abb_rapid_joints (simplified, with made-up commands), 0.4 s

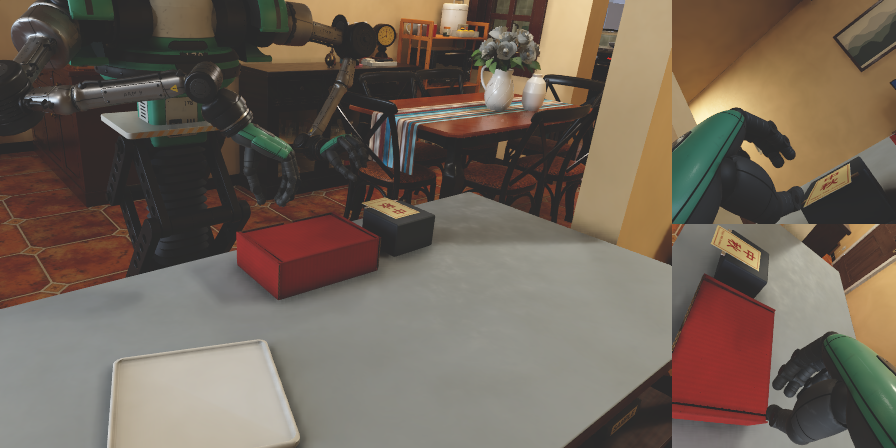R joints 60 40 -61 100 74 -63 -18, 491 -49 179, 6 -2 -100, 38 93 1, 15, tips 15 32 124, 21 62 125, 4 62 125, -12 63 122, -27 65 109. L joints 49 85 -124 126 -85 -88 141, 317 306 129, 88 -2 -48, -48 -1 -88, 28, tips 15 -25 124, 23 -68 125, 6 -68 125, -10 -40 66, -21 -39 60. Torso joints 341. Base. Camera 1246 -536 503, -70 60 -38, 63 78 6
T_ROB_R: MoveAbsJ [60.1,39.9,-61.5,100.3,74.4,-63.2,-17.8], v10, fine, tool0;
T_ROB_R: g_MoveTo 15.4;
T_ROB_R: Set_thumb [15.2,31.5,124.3];
T_ROB_R: Set_index [21.0,61.8,125.2];
T_ROB_R: Set_middle [4.0,62.0,125.2];
T_ROB_R: Set_ring [-12.4,62.9,121.7];
T_ROB_R: Set_little [-27.3,65.4,109.5];
T_ROB_L: MoveAbsJ [49.2,85.2,-124.3,125.8,-85.5,-88.1,141.3], v10, fine, tool0;
T_ROB_L: g_MoveTo 27.6;
T_ROB_L: Set_thumb [15.1,-25.5,124.2];
T_ROB_L: Set_index [23.5,-68.1,125.3];
T_ROB_L: Set_middle [6.3,-67.9,124.9];
T_ROB_L: Set_ring [-9.7,-40.4,66.2];
T_ROB_L: Set_little [-21.5,-39.0,59.6];
Set_torso [340.6];
Set_base [0.0,0.0,0.0];

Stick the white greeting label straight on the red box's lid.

T_ROB_R: g_MoveTo 15.6;
T_ROB_R: Set_thumb [15.3,31.2,124.3];
T_ROB_R: Set_index [21.0,62.1,125.0];
T_ROB_R: Set_middle [4.0,61.8,125.0];
T_ROB_R: Set_ring [-12.4,63.1,121.7];
T_ROB_R: Set_little [-27.3,66.1,109.4];
T_ROB_L: MoveAbsJ [48.7,76.4,-122.1,117.4,-80.5,-89.6,142.0], v150, fine, tool0;
T_ROB_L: g_MoveTo 27.7;
T_ROB_L: Set_thumb [14.5,-25.4,124.1];
T_ROB_L: Set_index [23.5,-68.3,125.4];
T_ROB_L: Set_middle [6.2,-68.1,125.0];
T_ROB_L: Set_ring [-9.8,-40.4,66.3];
T_ROB_L: Set_little [-20.9,-39.0,59.1];
Set_base [0.0,0.2,0.0];
